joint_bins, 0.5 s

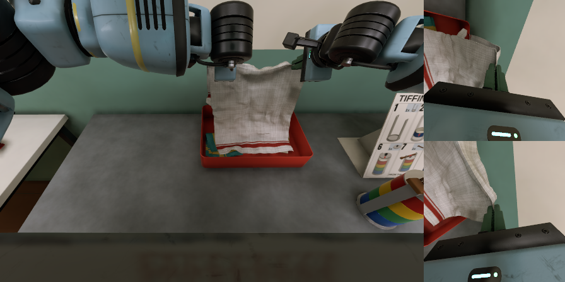R joints 127 50 -99 109 -126 65 -21, 626 -245 325, 78 0 -62, 62 1 78, 3. L joints 128 7 -100 89 -126 78 -2, 621 -29 331, 79 1 -61, 61 0 79, 2. Torso joints 453. Base. Head 0 52. Camera 161 0 561, 62 0 -79, 0 -100 0

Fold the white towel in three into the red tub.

126 126 127 124 126 126 128 13 126 127 127 124 128 125 126 0 128 128 128 128 128 128
